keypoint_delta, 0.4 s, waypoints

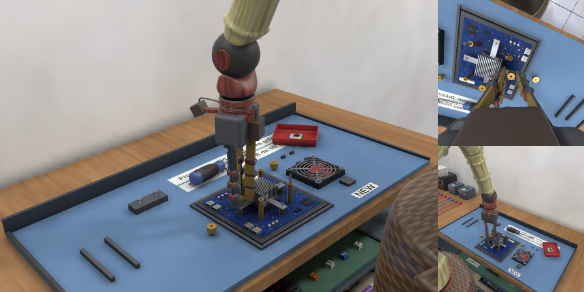R 16 529 878, 0 100 1, -44 0 -90, 26. Camera 596, -2 43 90, 100 4 0

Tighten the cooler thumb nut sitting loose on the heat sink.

R500500499502499505498499496
